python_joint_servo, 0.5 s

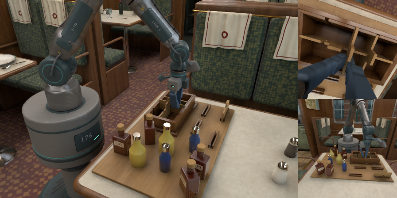R joints -32 28 111 0 40 23, 455 268 64, 0 0 -100, -16 99 0, 5. Torso joints 49. Base. Camera 901 -526 619, -52 69 -50, 80 60 -1
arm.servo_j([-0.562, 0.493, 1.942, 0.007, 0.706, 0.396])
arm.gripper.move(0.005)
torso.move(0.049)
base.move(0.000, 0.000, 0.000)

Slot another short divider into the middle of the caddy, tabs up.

arm.servo_j([-0.560, 0.512, 1.948, 0.007, 0.681, 0.394])
arm.gripper.move(0.000)
